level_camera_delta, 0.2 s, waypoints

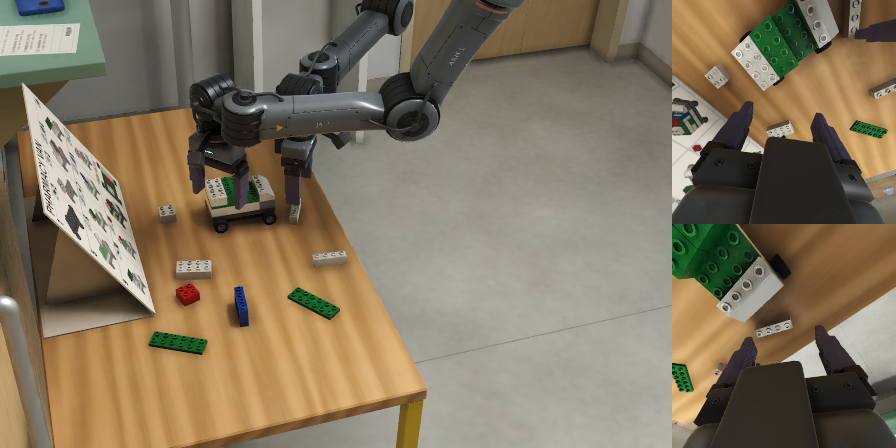R -40 1119 1549, 0 100 0, 21 0 98, 85. L -186 1065 1442, 0 100 1, 88 0 -48, 84. Base. Camera 1183, 2 62 79, 100 -3 0

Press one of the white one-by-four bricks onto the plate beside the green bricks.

R501512486500488500500 L509502468499459500500 B500500500
